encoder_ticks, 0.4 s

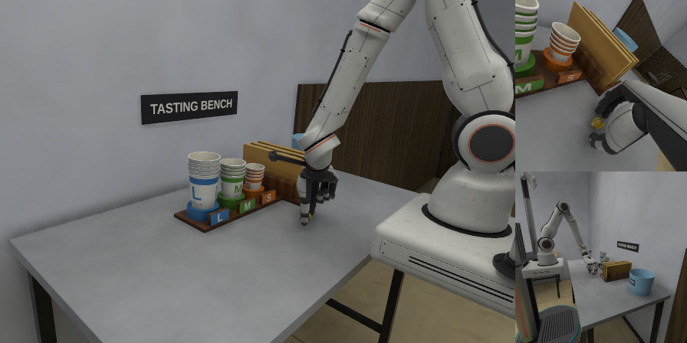R joints -16 23 139 -89 45 138, 466 -26 826, 0 -3 -100, 44 -90 3, 48, tips 21 32 177, 34 101 178, 9 101 178, -14 57 94, -31 56 84. Torso joints 559. Base. Camera -41 828 1271, 61 -73 -31, -75 -65 7
1871,2304,3630,1040,2564,3617,48,21,32,177,34,101,178,9,101,178,-14,57,94,-31,56,84,559,0,0,2048

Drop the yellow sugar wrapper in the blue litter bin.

1870,2312,3630,1030,2562,3631,27,22,47,174,33,91,176,9,92,176,-14,57,90,-30,56,80,559,0,0,2048
